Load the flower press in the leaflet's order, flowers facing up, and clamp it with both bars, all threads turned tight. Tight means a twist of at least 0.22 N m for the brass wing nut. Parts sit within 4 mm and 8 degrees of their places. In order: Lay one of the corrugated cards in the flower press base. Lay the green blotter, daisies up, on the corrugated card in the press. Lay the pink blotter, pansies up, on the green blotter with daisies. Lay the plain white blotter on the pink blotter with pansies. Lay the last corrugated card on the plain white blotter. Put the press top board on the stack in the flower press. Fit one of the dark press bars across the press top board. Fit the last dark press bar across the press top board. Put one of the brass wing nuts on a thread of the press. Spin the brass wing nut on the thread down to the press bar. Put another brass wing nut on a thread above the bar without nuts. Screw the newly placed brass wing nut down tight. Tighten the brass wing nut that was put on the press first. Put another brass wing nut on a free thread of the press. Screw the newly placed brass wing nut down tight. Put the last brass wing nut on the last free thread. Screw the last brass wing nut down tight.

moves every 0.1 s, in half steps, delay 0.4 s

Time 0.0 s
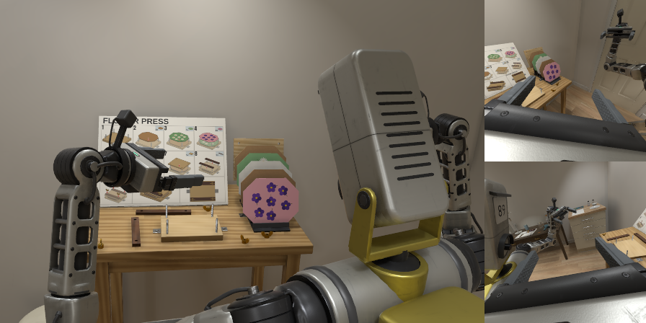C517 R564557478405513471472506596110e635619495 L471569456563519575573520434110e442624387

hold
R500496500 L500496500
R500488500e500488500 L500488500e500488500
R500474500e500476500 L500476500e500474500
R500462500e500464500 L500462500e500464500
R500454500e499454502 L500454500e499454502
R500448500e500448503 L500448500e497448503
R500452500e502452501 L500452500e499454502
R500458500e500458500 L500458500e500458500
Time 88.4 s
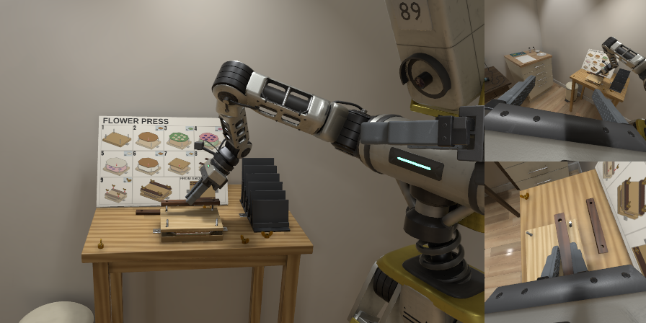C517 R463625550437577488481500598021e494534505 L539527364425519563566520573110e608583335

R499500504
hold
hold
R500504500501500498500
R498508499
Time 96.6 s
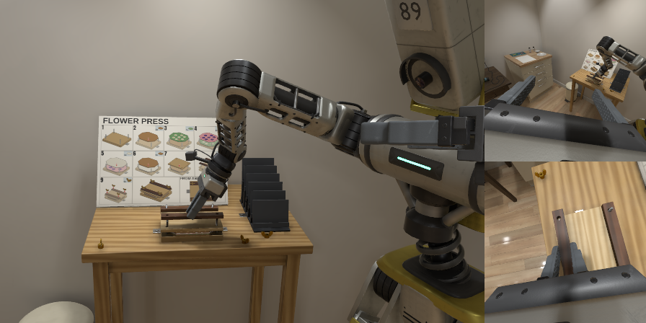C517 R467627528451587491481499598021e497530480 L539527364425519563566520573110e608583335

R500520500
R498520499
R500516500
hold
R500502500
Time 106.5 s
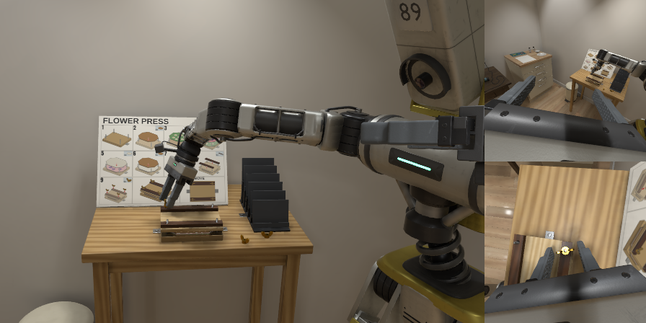C517 R447629551468593482449499586045e490554497 L539527364425519563566520573110e608583335

R502500501515500476500
R500500500508500488500
hold
hold
R530498508497500500500
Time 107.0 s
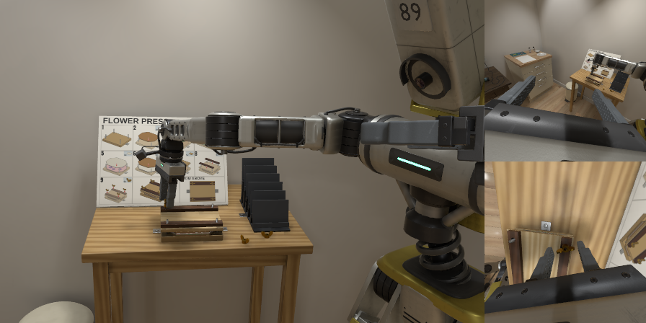C517 R447629551497600499448499586045e490560494 L539527364425519563566520573110e608583335

R556498509496500502500
R549498489
R524498463
R500500448500502500500
R485500447500504500500
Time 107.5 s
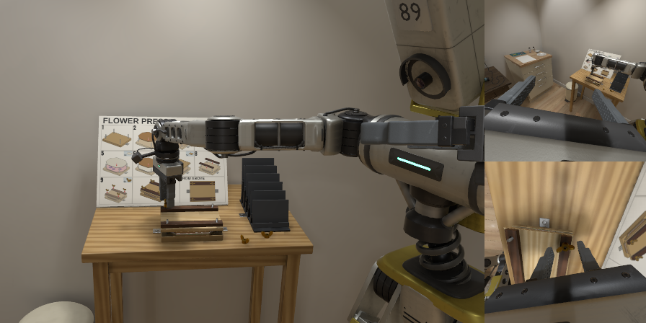C517 R451629552500600500448500586045e490559492 L539527364425519563566520573110e608583335

R463500460500506500500
R446500477
R446500504500504500500
R467500535500504500500
R500500550500504500500
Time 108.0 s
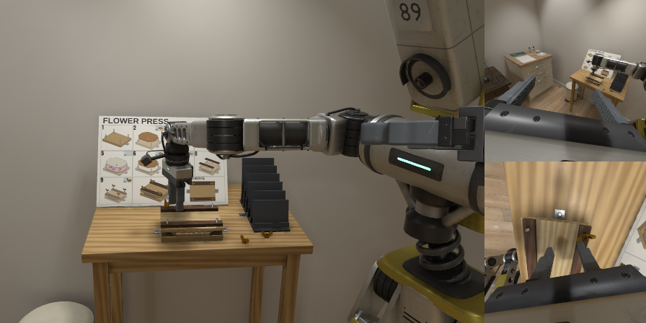C517 R454628542499600500450500587046e492558483 L539527364425519563566520573110e608583335

R531502547500504500500
R553502527500506500500
R561502505500506500500
R538500472500504500500
R506500453500504500500
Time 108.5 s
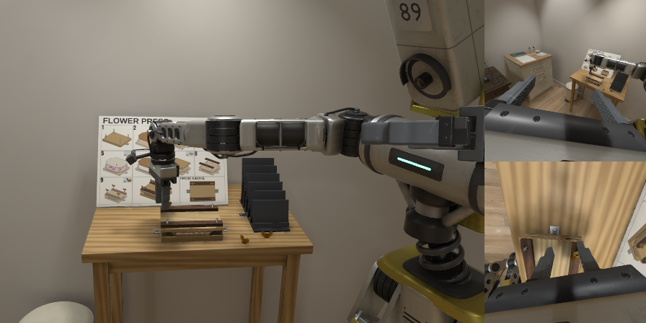C517 R447628547500600499453501589045e490560491 L539527364425519563566520573110e608583335

R471500451500504500500
R448500463500504500500
R441500492500504500500
R451500521500504500500
R483500544500506500500
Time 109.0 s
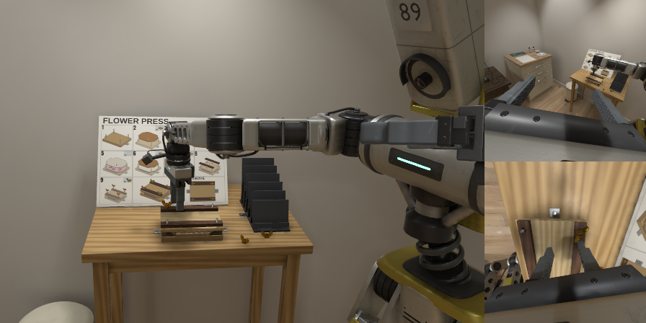C517 R455629543499600499458500591046e492558483 L539527364425519563566520573110e608583335

R515500550
R545502536500504503500
R559502517500506500500
R551500486500506500500
R524500460500504500500
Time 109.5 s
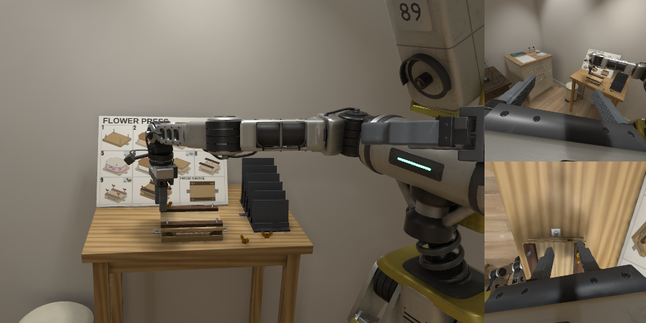C517 R445629546500600499462501592045e490560492 L539527364425519563566520573110e608583335

R488500450500504500500
R460500455498504499500
R443500480498504499500
R439500506500504500500
R466502534500504500500
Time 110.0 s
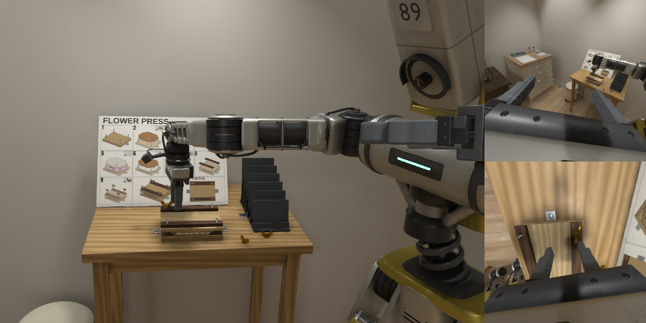C517 R455629544499600500466500594046e491558483 L539527364425519563566520573110e608583335

R499502547499504502500
R533502541499504502500
R556502527502506501500
R559500498
R543500471500504500500
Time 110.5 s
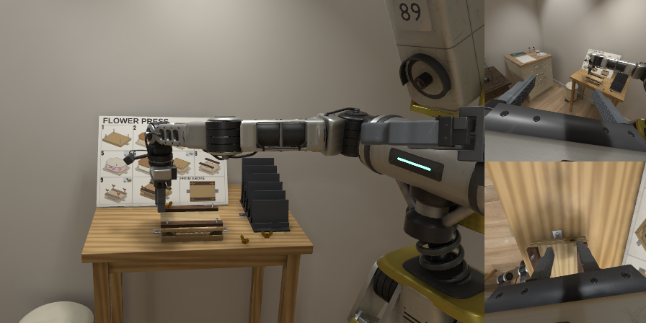C517 R444629544500600499470501595045e490560492 L539527364425519563566520573110e608583335

R504500453498504499500
R472500452498506499500
R447500470
R438500492500504500500
R451500521500504500500
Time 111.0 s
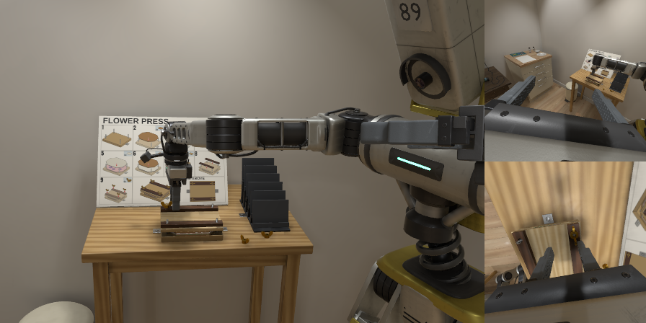C517 R455629545499600500474500597046e491558484 L539527364425519563566520573110e608583335

R482502542500504500500
R518502544499504502500
R541502535500504500500
R529504528
R506506526501502498500
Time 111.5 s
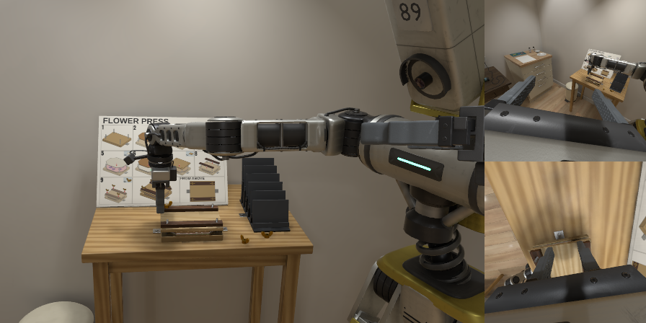C517 R444629543500600499478501598045e490560491 L539527364425519563566520573110e608583335

R493504515
R496502505
hold
hold
R500480500
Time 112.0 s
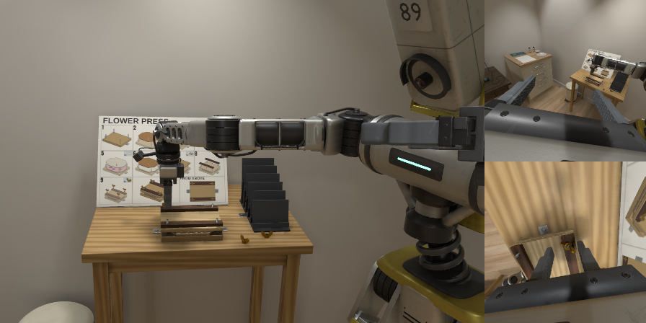C517 R448630551500600499481501598045e490561495 L539527364425519563566520573110e608583335

R502460501499502502500
R510452513500516503500
R521458528505534504500
R531470540506552505500
R538480548506562508500
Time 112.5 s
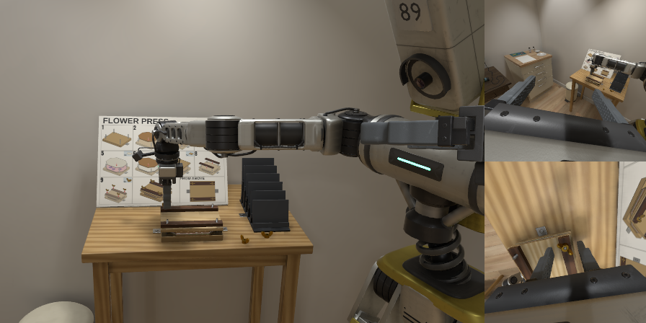C517 R447627551500600499481501598045e490558494 L539527364425519563566520573110e608583335

R542488555506568511500
R544494556508570512503
R547504553510568513500
R548512549511568515500
R547526543513566516500
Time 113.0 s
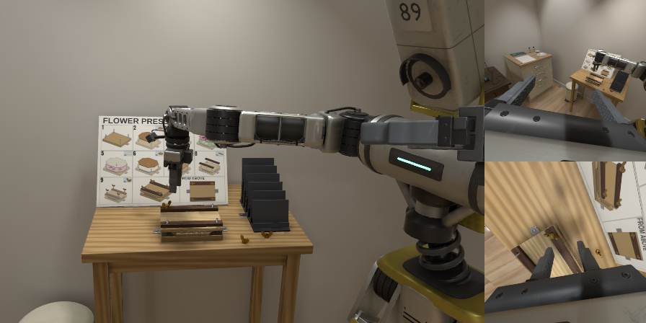C517 R455619561495600505522497598045e490554494 L539527364425519563566520573110e608583335

R548538536513564516500
R548542530511558515500
R542538525511550512500
R531530519511538509500
R524522512509526508500
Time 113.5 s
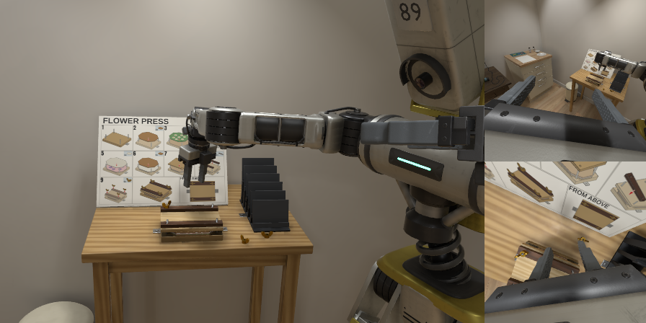C517 R467622573488597519576496565048e490558493 L539527364425519563566520573110e608583335

R513512506505514504500
hold
hold
hold
R497514500
